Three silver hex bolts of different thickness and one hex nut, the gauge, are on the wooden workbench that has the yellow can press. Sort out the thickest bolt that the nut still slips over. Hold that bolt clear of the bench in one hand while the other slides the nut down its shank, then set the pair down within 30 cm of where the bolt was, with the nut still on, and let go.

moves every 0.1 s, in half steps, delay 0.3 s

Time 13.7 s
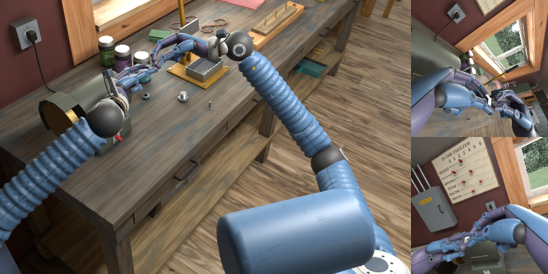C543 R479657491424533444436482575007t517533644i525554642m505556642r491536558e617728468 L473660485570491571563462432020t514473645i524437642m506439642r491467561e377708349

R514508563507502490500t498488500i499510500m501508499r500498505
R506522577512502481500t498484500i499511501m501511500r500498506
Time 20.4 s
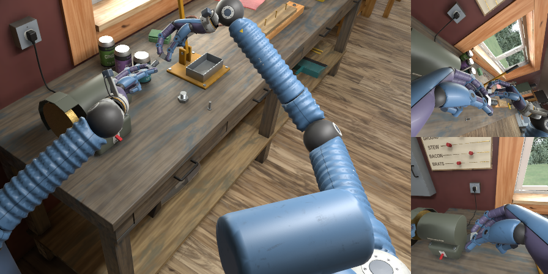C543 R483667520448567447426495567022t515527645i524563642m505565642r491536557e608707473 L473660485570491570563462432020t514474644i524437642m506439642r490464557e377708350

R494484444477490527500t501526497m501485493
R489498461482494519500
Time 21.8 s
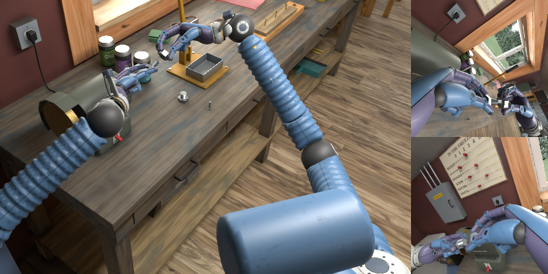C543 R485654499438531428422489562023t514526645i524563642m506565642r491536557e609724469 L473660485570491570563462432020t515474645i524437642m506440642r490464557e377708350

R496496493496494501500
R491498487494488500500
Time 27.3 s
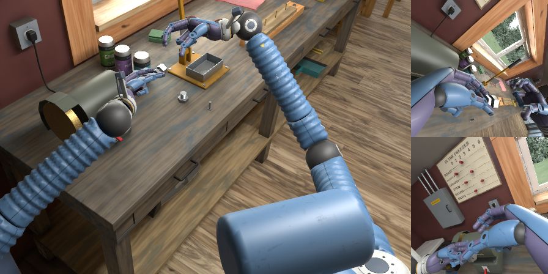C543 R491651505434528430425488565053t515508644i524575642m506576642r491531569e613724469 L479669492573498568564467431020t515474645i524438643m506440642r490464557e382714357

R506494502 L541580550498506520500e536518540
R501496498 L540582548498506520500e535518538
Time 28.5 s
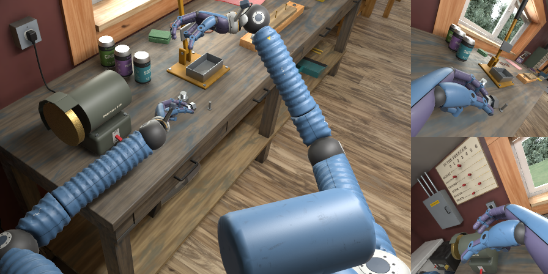C543 R495649510434528430425488566053t515507644i524575642m506575642r491532570e613721470 L500725520575533557562494422020t514474645i524438642m506440642r490464557e400723376

L497510497
L501506496
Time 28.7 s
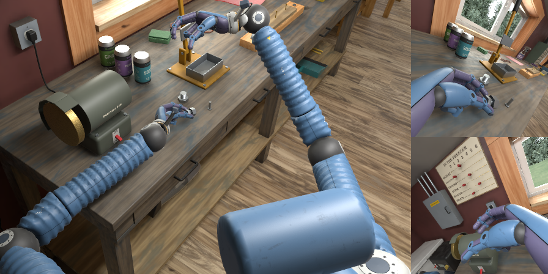C543 R495649510434528430425488566053t515507644i524575642m506575642r491532570e613721470 L500731521574539556561497421020t514474645i524438642m506440642r490464557e400722376

hold
hold
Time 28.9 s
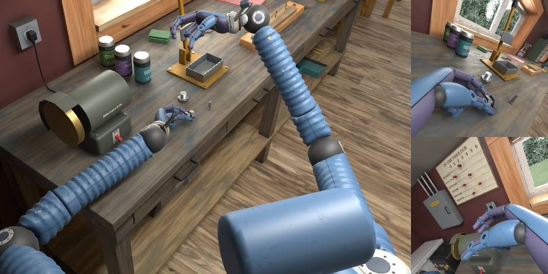C543 R496648510434528430425488566053t515507644i524575642m506575642r491532570e614721470 L499733521573541555561499420020t514474645i524438642m506440642r490464557e400721376

L499496498
hold
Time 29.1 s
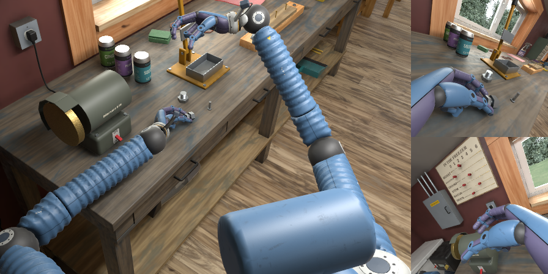C543 R496649510434528430425488566053t515507644i524575642m506575642r491532570e614721470 L499735521572542555561500421020t514474645i524438642m506440642r490464557e400722376

hold
hold
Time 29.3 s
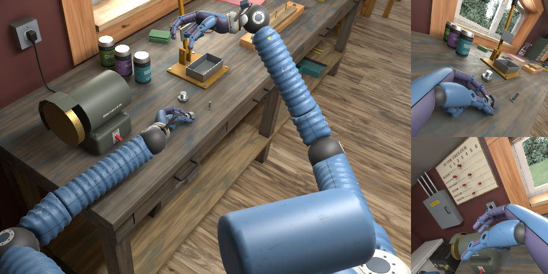C543 R495649510434528430425488566053t515507644i524575642m506575642r491532570e614721470 L499735521572542555561500421020t514474645i524438642m506440642r490464557e400722376

Lt501486499i499508497m500507497
L497496495t500499500i500501500m500501500
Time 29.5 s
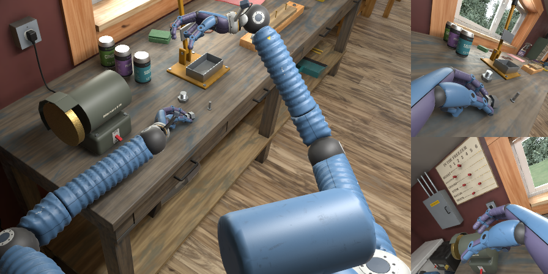C543 R496649510434528430425488566053t515507644i524575642m506575642r491532570e614721470 L499735521572542555561500421020t514474645i524438642m506440642r490464557e400722376

Lt500500501i500499500m500499500
Lt500500501
L499494498t501500500i500499499m500499499
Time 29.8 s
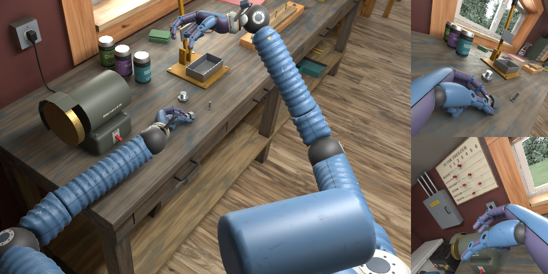C543 R495649510434528430425488566053t515507644i524575642m506575642r491532570e614721470 L499735521572542555561500421021t514475644i524438642m506440642r490464557e400722376

L497492495t500501500i500499500
L492482491t500505500i499495500m500495500r500500501
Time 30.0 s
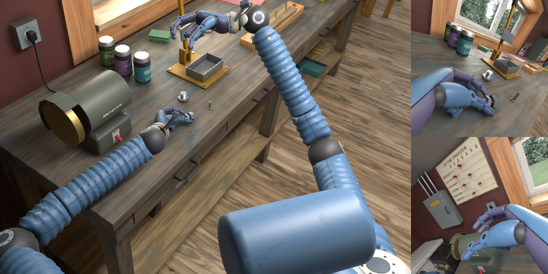C543 R495649510434528430425488566053t515507644i524575642m506575642r491532570e614721470 L499735521572542555561500421024t514476645i524436643m506439643r490464557e400722376

L488468486t500510499i499493500m500491500r500502506
L487446479t500512499i500491500m500491500e483466495
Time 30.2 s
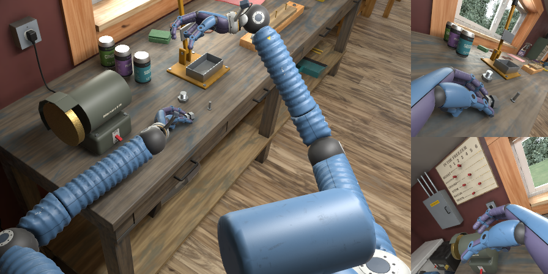C543 R495649510434528430425488566053t515507644i524575642m506575642r491532570e614721470 L499735521572542555561499421025t514477645i524436642m506438643r490464557e400722376

L493428475t500511499i500491500m500491500r501502507e481454494
L499416475r501502506e486450498
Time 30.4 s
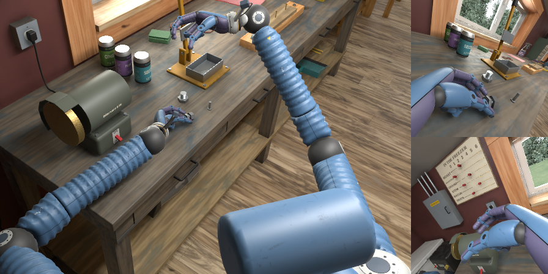C543 R496649510434528430425488566053t515507644i524575642m506575642r491532570e613721470 L498734520572542555561500421028t514479645i524434643m506436642r490464557e399722375

L508412475i500498500r501502506e491450501
L510424480t501502500i500501500r500501504e494456505
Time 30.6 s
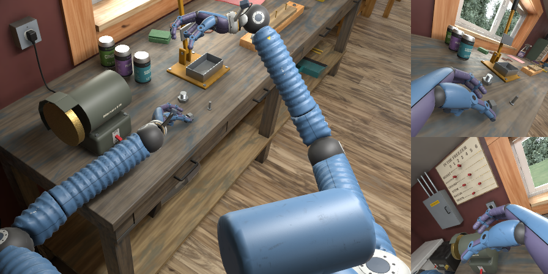C543 R495649510434528430425488566053t515507644i524575642m506575642r491532570e613721470 L497729519572542555561500421043t514486644i523428642m506429642r491466562e397718375

L509438484
L505454489
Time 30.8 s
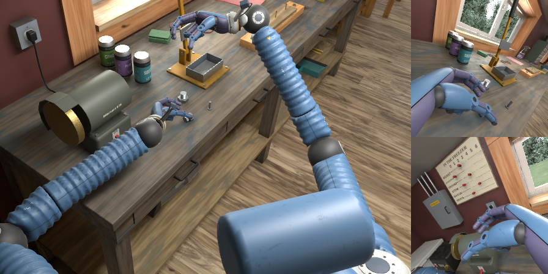C543 R495648510434528430425488566053t515507644i524575642m506575642r491532570e614721470 L497720516572542555561500421053t514492644i523423643m506424643r491467566e395713374

L504468493
L502482494
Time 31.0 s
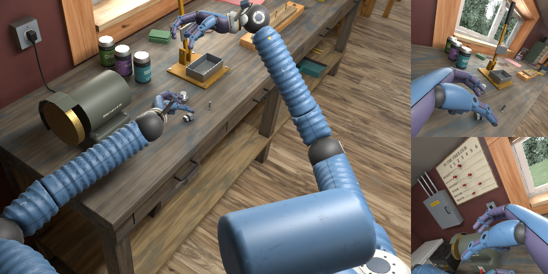C543 R496648510434528430425488566053t515507644i524575642m506575642r491532570e614721470 L498712514572542555561500421055t514493644i523423643m506424643r492469570e394708374

hold
hold
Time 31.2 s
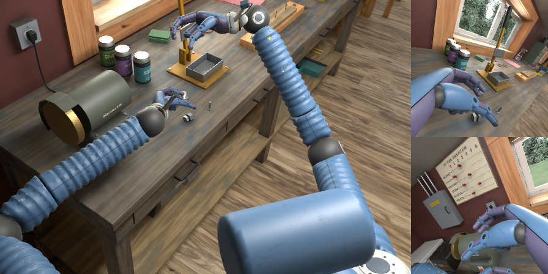C543 R496649511434528430425488566053t515507644i524575642m506575642r491532570e613721470 L499708513572542555561499421055t515494644i523423643m506424643r491468570e394705374

hold
hold
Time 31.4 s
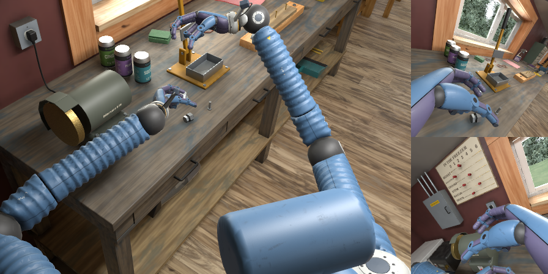C543 R495649510434528430425488565053t515507644i524575642m506575642r491532570e613721470 L499706513572542555561499421055t515494644i523424643m506424643r491468570e394704375

hold
hold
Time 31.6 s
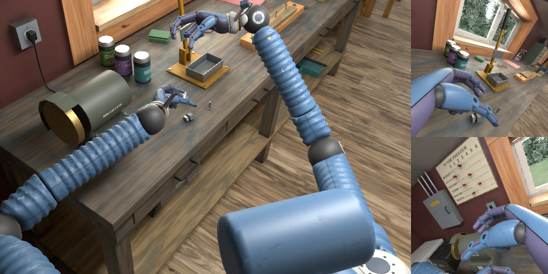C543 R495649510434528430425488566053t515507644i524575642m506575642r491532570e613721470 L499706513572542555561499421055t515494644i523424643m506424643r491468570e394704375

hold
hold
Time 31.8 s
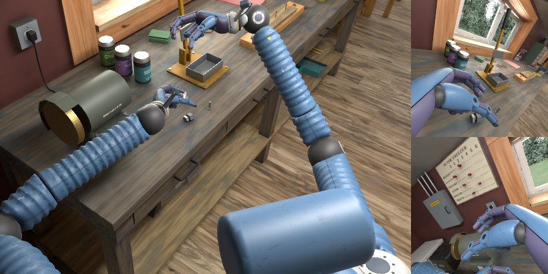C543 R495649510434528430425488566053t515507644i524575642m506575642r491532570e613721470 L499706513572542555561499421055t515494644i523424643m506424643r491468570e394704375

hold
hold
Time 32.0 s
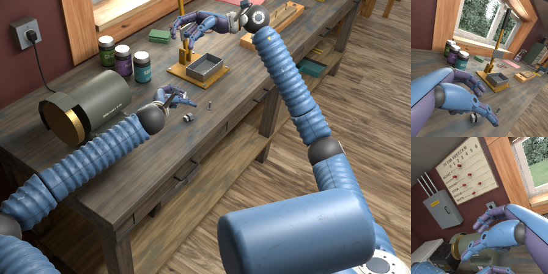C543 R495649510434528430425488566053t515507644i524575642m506575642r491532570e613721470 L499706513572542555561499421055t515494644i523424643m506424643r491468570e394704375

hold
hold
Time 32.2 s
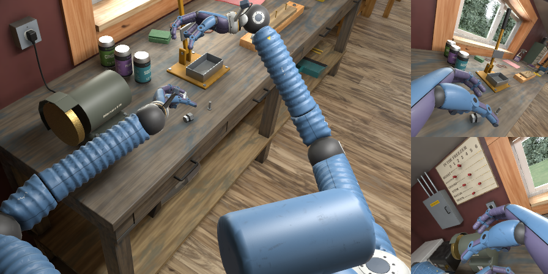C543 R495649510434528430425488566053t515507644i524575642m506575642r491532570e613721470 L499706513572542555561500421055t515494644i523424643m506424643r491468570e394704375

done
